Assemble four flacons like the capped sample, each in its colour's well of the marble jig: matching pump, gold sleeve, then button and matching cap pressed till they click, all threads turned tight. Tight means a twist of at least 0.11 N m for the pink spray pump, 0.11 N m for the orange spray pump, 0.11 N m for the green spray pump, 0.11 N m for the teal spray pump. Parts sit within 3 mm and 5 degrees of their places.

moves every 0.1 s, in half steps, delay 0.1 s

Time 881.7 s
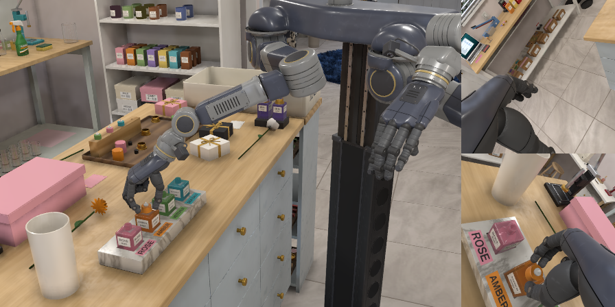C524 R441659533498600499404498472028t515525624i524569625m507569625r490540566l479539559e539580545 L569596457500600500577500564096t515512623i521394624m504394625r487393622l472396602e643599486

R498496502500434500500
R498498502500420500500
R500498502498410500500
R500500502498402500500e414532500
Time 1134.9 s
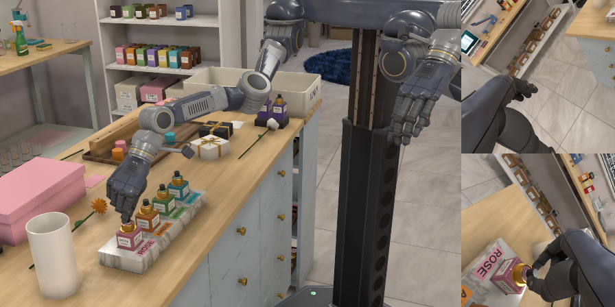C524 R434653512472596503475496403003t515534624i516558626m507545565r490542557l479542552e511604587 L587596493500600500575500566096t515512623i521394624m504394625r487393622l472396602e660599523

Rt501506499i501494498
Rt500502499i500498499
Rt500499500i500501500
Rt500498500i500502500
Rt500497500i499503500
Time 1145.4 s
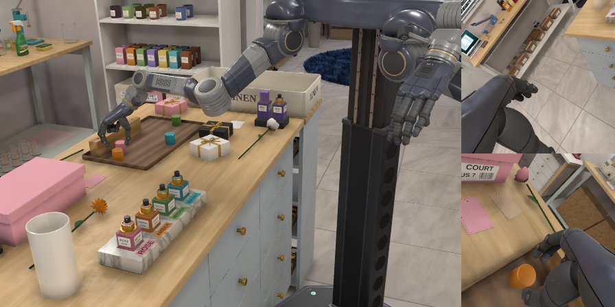C524 R397666658498600500400498490048t515515624i524578625m506579625r490540567l479539560e483615616 L587596493500600500575500566096t515512623i521394624m504394625r487393622l472396602e660599523

R500510502
R500526500
R502534500
R502534502
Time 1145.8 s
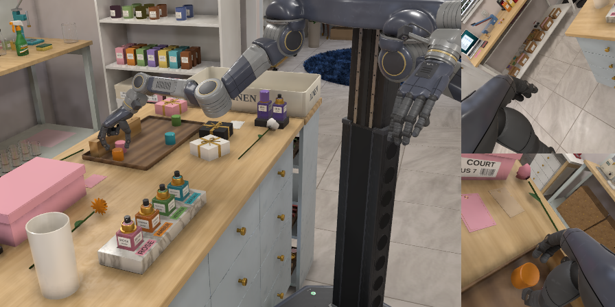C524 R397670658498600500401498490048t515515624i524578625m506579625r490540567l479539560e483616617 L587596493500600500575500566096t515512623i521394624m504394625r487393622l472396602e660599523

R500524502
hold
R502500500500500502500
hold
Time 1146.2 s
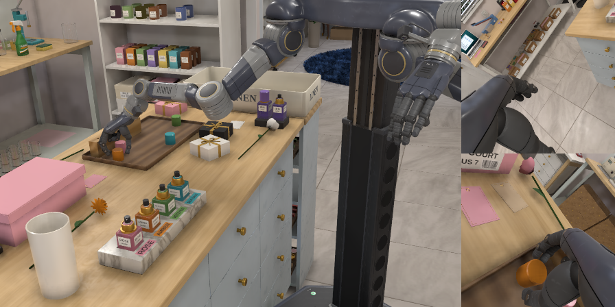C524 R397674658498600500401498490048t515515624i524578625m506579625r490540567l479539560e484618618 L587596493500600500575500566096t515512623i521394624m504394625r487393622l472396602e660599523

hold
Rt500505500i500495500m500495500
hold
Rt500505500i500495500m500495500
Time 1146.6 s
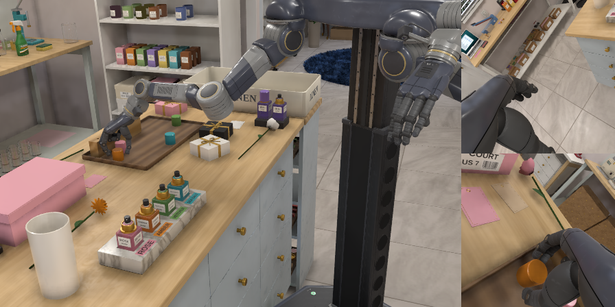C524 R397674658498600500401498490042t515518624i524575625m506575625r490540567l479539560e485619618 L587596493500600500575500566096t515512623i521394624m504394625r487393622l472396602e660599523

Rt500504500i500495500m500495500
Rt500504500i500495500m500495500
Rt500504500i500495500m500495500
Rt500499500i500499500m500495500
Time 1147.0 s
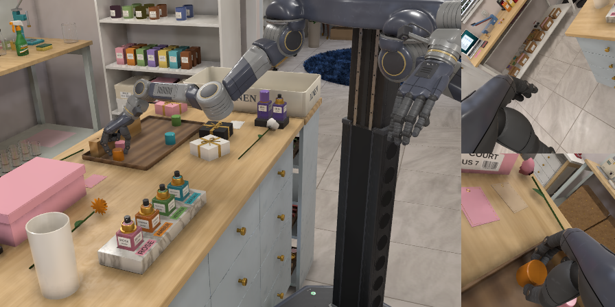C524 R397674658498600500401498490034t515521625i524570626m506570625r490540567l479539560e485619618 L587596493500600500575500566096t515512623i521394624m504394625r487393622l472396602e660599523

Rt500506499i500497499m500498499r500500499
Rt501520495i499491498m500492497r500500497l500500498
Rt503533490i498485496m500487495l500500497
R502482502t504535488i498483495m499484494r500500497
R502450500t504534487i498481494m499483493r500500497l501500497e492476488
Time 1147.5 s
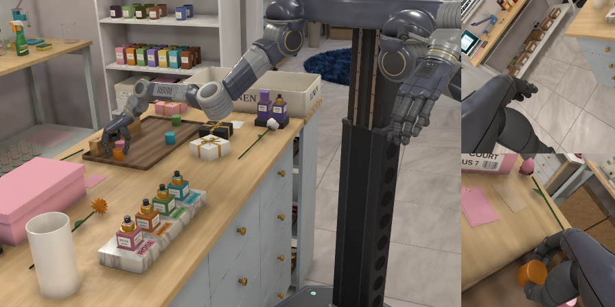C524 R397674658498600500401498490030t515524624i524569625m506569625r490540564l479539558e485619618 L587596493500600500575500566096t515512623i521394624m504394625r487393622l472396602e660599523

R504418488500498500500r500500497e492464476
R511396474t503534487i497481494m500483493r500500497l501501498e497458468
R519392452500494500500r500500497l500500498e509460456
R529404429500490500500e523466448
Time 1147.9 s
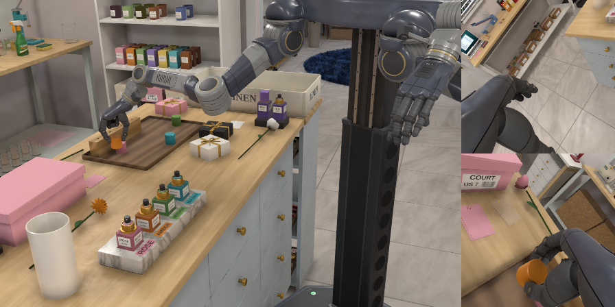C524 R398658655497600500401497489029t515525624i525569625m506569625r490540561l479539555e484612613 L587596493500600500575500566096t515512623i521394624m504394625r487393622l472396602e660599523

R536426407500488498500r500501497l500500498e539476443
R538450393500486498500e551486441
R542474385500482500500e559496445
R544488381500478500500r499501498l500501499e565504451
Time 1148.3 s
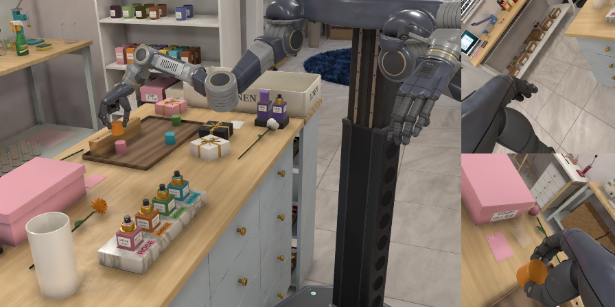C524 R405641635498600500402498481029t515524624i524569625m506569625r490541558l479540553e492606600 L587596493500600500575500566096t515512623i521394624m504394625r487393622l472396602e660599523

R542496381500478498500e565506459
R542500381500478498500e563506465
R544502381498476500500r500502499l500501499e563504469
R544500381498476500500e558502475
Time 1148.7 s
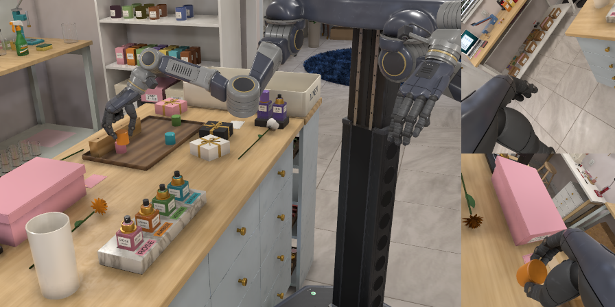C524 R415640608498600500407498465029t515524624i524569625m506569625r490541556l478541552e507608591 L587596493500600500575500566096t515512623i521394624m504394625r487393622l472396602e660599523

R542500383500476500500e552500481
R542500383500476500500e548498483
R542498381498478500500e544496485
R544498381498478498500e536496489
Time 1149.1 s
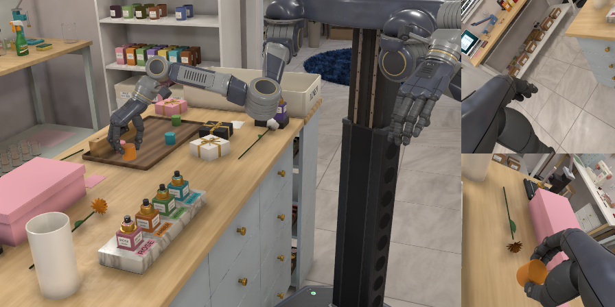C524 R424640581498600500415498448029t515524624i524569625m506569625r490543556l478542551e520608586 L587596493500600500575500566096t515512623i521394624m504394625r487393622l472396602e660599523

R544500383500480500500e530494491
R542500383500480500500e526490491
R542500385498482500500e518488492
R540502391498486500500e512490494
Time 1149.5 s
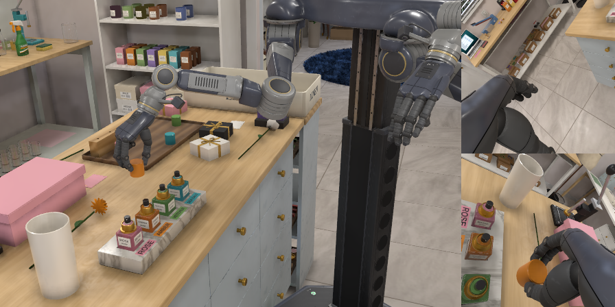C524 R434640553498600500424498435029t515524624i524569625m506569625r490543556l478542551e527606583 L587596493500600500575500566096t515512623i521394624m504394625r487393622l472396602e660599523

R532512413498490500500e508496498
R519526448
R510530476498498500500
R504528494
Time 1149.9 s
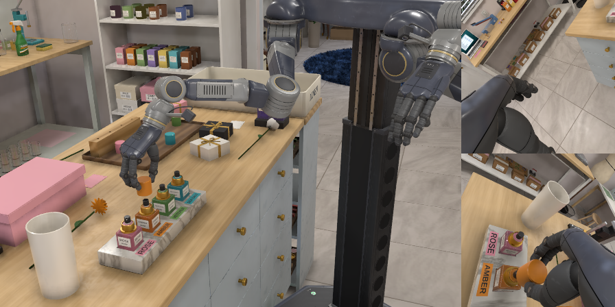C524 R441643534499600499429498429029t515524624i524569625m506569625r490543556l478542551e529605583 L587596492500600500575500566096t515512623i521394624m504394625r487393622l472396602e660599523

R500520502
R500514506
R500508504
hold
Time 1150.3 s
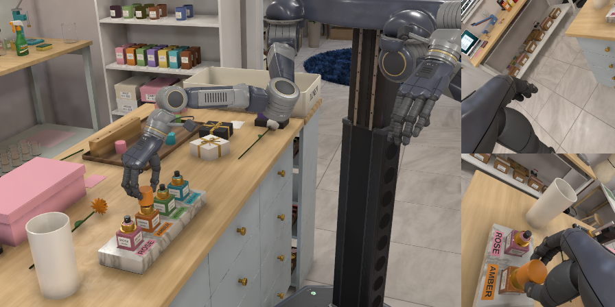C524 R442648533499600499430498429029t515524624i524569625m506569625r490543556l478542551e529608584 L587596493500600500575500566096t515512623i521394624m504394625r487393622l472396602e660599523

R500500504
hold
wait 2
R500500504498500500500
R500502504
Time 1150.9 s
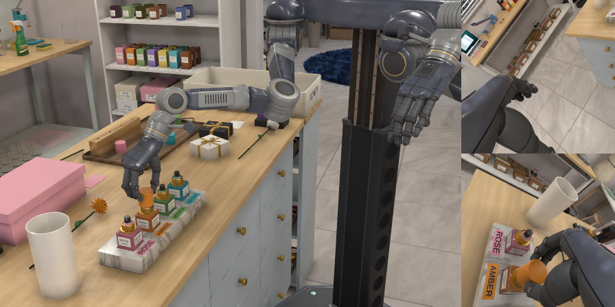C524 R442649533499600498430498429029t515524624i524569625m506569625r490543556l478542551e529608584 L587596493500600500575500566096t515512623i521394624m504394625r487393622l472396602e660599523

R500506504
R500508502
R500508502
R500506504
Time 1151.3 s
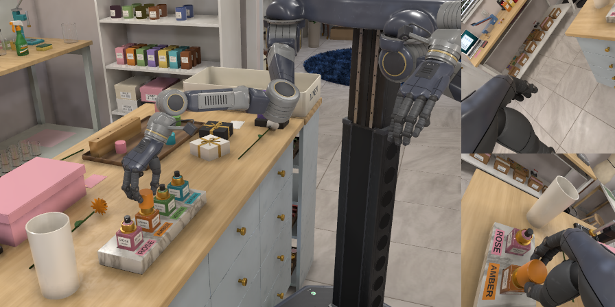C524 R442650533499600498430497429029t515524624i524569625m506569625r490543556l478542551e529609584 L587596493500600500575500566096t515512623i521394624m504394625r487393622l472396602e660599523

hold
hold
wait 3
R502498502
hold
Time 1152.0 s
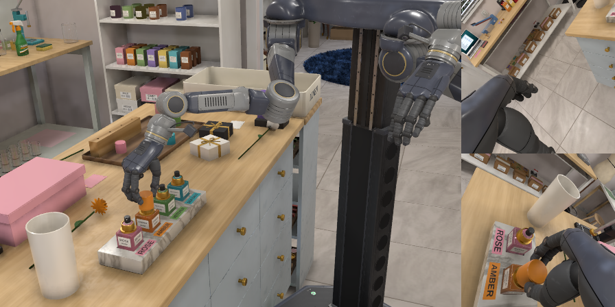C524 R442651533499600498430497429029t515524624i524569625m506569625r490543556l478542551e529610584 L587596493500600500575500566096t515512623i521394624m504394625r487393622l472396602e660599523

hold
R500498502
hold
Rt503538484i497478493m500480492
R500506504t504542481i497476491m500479491
R502514504t504543480i496475491m499478490
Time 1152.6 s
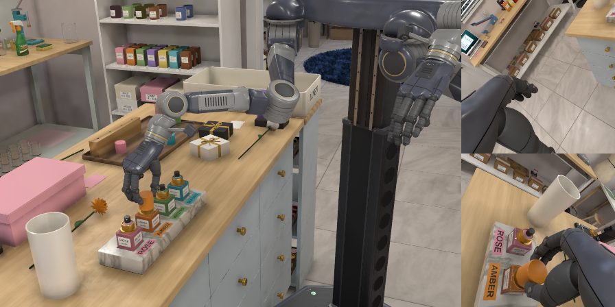C524 R442651532499600498430497429029t515524624i524568625m507569625r490543556l478542551e529609584 L587596493500600500575500566096t515512623i521394624m504394625r487393622l472396602e660599523

R502522504t505543480i496476491
R504524506t506543480
R504526508
R504534508
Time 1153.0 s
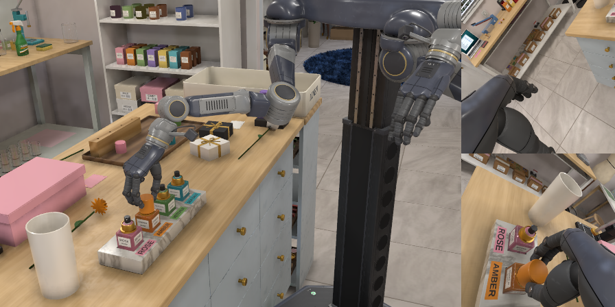C524 R442654533498600497430496429028t514525624i524568625m505569625r490543556l478542551e530611585 L587596493500600500575500566096t515512623i521394624m504394625r487393622l472396602e660599523

R504538508e502510504
R506540508e502508502
R506540508
R504538506
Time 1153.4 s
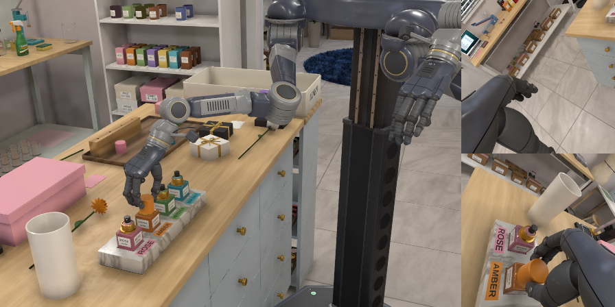C524 R442655533497600496429495429028t514525624i525569625m505569625r490543556l478542551e530611585 L588596493500600500575500566096t515512623i521394624m504394625r487393622l472396602e660599523

R504526504
R502512504
R500500502
R500490502
